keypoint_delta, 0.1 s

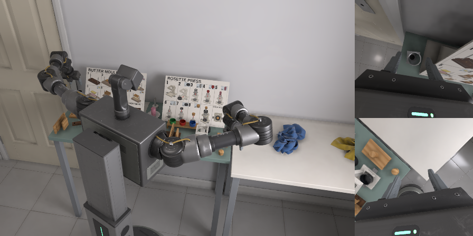R 336 1215 1330, 22 95 22, 71 -1 -71, 72. L -678 1195 1915, 7 90 43, 99 -1 -14, 62. Base. Camera 1368, 1 61 79, 100 -1 0

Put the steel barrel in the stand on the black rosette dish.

R500500500 L500509500498499501498499501 B500500500
